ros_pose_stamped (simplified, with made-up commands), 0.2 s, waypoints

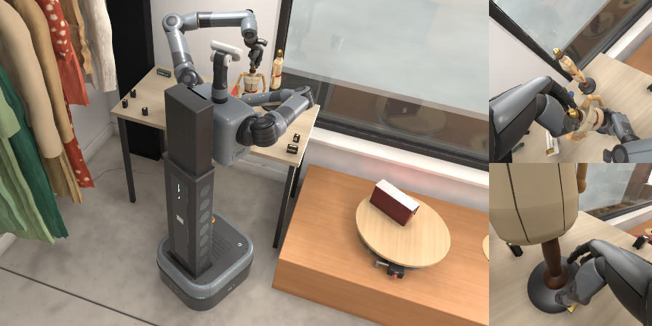R 454 156 30, 18 52 -83, 91 -42 -6, 42, tips 19 6 124, 27 84 125, 6 44 74, -13 41 66. L 466 182 354, -20 -6 -98, -94 -27 21, 20, tips 17 -27 123, 25 -61 125, 6 -64 125, -14 -43 57. Base. Camera -967 -1008 1428, 56 47 -68, 69 -72 8
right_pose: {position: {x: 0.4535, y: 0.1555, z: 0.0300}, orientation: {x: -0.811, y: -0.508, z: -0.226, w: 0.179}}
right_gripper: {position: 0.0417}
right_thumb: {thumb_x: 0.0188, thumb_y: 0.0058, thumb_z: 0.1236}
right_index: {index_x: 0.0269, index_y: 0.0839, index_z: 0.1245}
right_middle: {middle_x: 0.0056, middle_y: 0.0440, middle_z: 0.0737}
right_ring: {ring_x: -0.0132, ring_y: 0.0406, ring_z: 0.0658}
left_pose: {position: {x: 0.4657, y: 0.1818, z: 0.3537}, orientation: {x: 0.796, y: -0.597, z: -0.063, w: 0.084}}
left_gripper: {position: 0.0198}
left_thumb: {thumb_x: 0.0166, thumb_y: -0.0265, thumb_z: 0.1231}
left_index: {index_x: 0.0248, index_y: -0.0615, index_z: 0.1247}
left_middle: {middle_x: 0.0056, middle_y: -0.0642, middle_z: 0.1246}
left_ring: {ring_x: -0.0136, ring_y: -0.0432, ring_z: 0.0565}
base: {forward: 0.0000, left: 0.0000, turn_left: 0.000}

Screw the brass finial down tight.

right_pose: {position: {x: 0.4531, y: 0.1555, z: 0.0221}, orientation: {x: -0.813, y: -0.508, z: -0.219, w: 0.178}}
right_gripper: {position: 0.0415}
right_thumb: {thumb_x: 0.0165, thumb_y: 0.0063, thumb_z: 0.1236}
right_index: {index_x: 0.0269, index_y: 0.0848, index_z: 0.1248}
right_middle: {middle_x: 0.0056, middle_y: 0.0441, middle_z: 0.0729}
right_ring: {ring_x: -0.0132, ring_y: 0.0406, ring_z: 0.0650}
left_pose: {position: {x: 0.4663, y: 0.1832, z: 0.3527}, orientation: {x: 0.802, y: -0.588, z: -0.062, w: 0.084}}
left_gripper: {position: 0.0178}
left_thumb: {thumb_x: 0.0166, thumb_y: -0.0270, thumb_z: 0.1231}
left_ring: {ring_x: -0.0135, ring_y: -0.0433, ring_z: 0.0566}
